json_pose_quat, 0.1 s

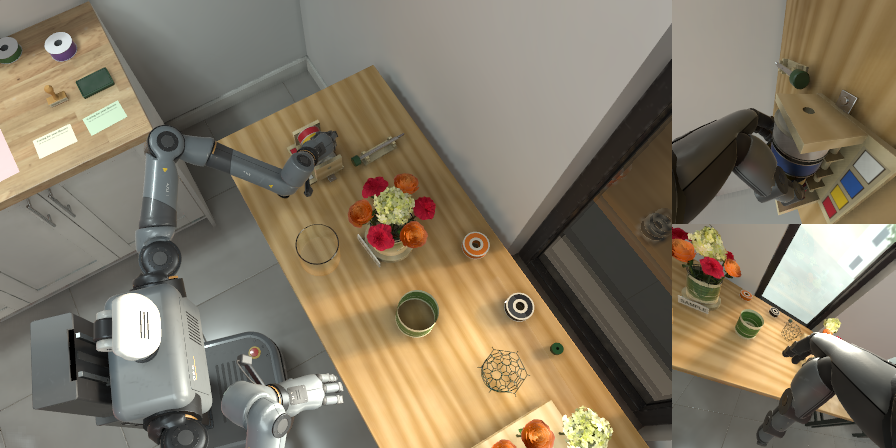R 381 -172 301, 0 1 -100, 100 0 0, 96, tips 17 -13 122, 29 106 123, 6 107 125, -18 107 121. L 542 559 66, -17 69 -71, -97 -26 -1, 69, tips 17 -5 124, 28 -90 125, 6 -91 124, -14 -42 56. Base. Camera 466 -313 1558, 5 37 -93, 97 -23 -4
{"right": {"position": [0.381, -0.172, 0.301], "rotation": [0.003, -0.707, -0.707, -0.002], "gripper": 0.096, "thumb": [0.017, -0.013, 0.122], "index": [0.029, 0.106, 0.123], "middle": [0.006, 0.107, 0.125], "ring": [-0.018, 0.107, 0.121]}, "left": {"position": [0.542, 0.559, 0.066], "rotation": [0.238, -0.735, 0.559, 0.300], "gripper": 0.069, "thumb": [0.017, -0.005, 0.124], "index": [0.028, -0.090, 0.125], "middle": [0.006, -0.091, 0.124], "ring": [-0.014, -0.042, 0.056]}, "base": [0.000, 0.000, 0.000]}

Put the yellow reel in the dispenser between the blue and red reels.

{"right": {"position": [0.381, -0.173, 0.301], "index": [0.029, 0.106, 0.124]}, "left": {"position": [0.541, 0.558, 0.056], "rotation": [0.238, -0.735, 0.560, 0.299], "gripper": 0.054, "thumb": [0.018, -0.026, 0.123], "index": [0.027, -0.079, 0.125], "middle": [0.006, -0.081, 0.123], "ring": [-0.013, -0.042, 0.056]}}
